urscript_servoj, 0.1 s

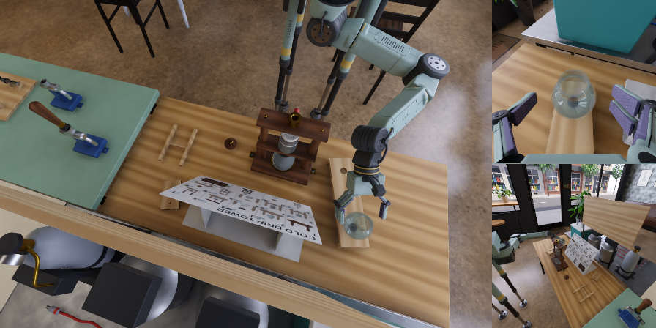R joints -81 83 85 113 134 69 -57, 812 256 119, 70 27 -66, 36 -93 0, 116. Torso joints 582. Base. Camera 1025 -12 843, -36 -15 -92, -31 95 -3
servoj([-1.4127, 1.4414, 1.4811, 1.9739, 2.3471, 1.1956, -1.0035])
rq_move(8)
set_torso([0.582])
set_base([0.000, 0.000, 0.0000])

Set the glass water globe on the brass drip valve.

servoj([-1.3982, 1.4074, 1.5155, 1.9364, 2.3931, 1.1613, -1.0009])
